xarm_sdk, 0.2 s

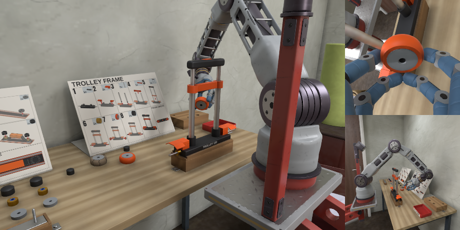R 705 -114 166, -58 52 -62, 80 25 -54, 51, tips 18 -34 147, 18 34 147, -18 7 141, -18 -7 141. Base. Camera 14 660 426, 72 -63 -28, -66 -75 0
arm.set_servo_cartesian([705.2, -114.0, 165.9, -139.0, -34.5, 81.2])
arm.set_gripper_position(346)
arm.move_thumb(17.9, -33.6, 146.5)
arm.move_index(18.4, 33.8, 146.8)
arm.move_middle(-18.4, 7.2, 141.4)
arm.move_ring(-18.4, -7.2, 141.1)
base.move(0.0, 0.0, 0.0)

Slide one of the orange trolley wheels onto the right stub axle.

arm.set_servo_cartesian([689.2, -167.0, 144.8, -142.2, -45.8, 76.8])
arm.set_gripper_position(245)
arm.move_thumb(17.9, -16.6, 142.5)
arm.move_index(18.4, 7.7, 139.8)
arm.move_middle(-18.4, 5.7, 140.7)
arm.move_ring(-18.4, -5.7, 140.9)
base.move(0.1, 0.0, 0.0)
